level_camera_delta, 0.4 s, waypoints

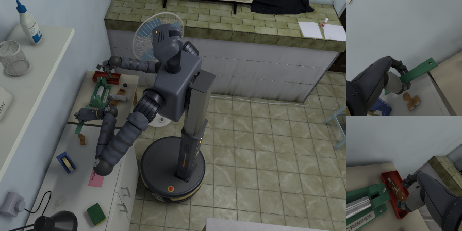R -402 1330 1274, -10 99 -2, -53 -3 85, 43, tips 15 18 124, 24 76 125, 6 76 125, -10 40 66, -21 39 60. L -472 1265 848, -49 87 5, 86 50 -8, 24, tips 15 -27 124, 24 -65 126, 7 -66 125, -10 -43 57, -22 -42 51. Base. Camera 1418, 3 82 57, 100 -4 0

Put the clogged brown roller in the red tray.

R509486484502464500500t500500500i500500500r500500500l500500500 L500499500500500500485t501492498i499505499m500504499r500500500l500500500
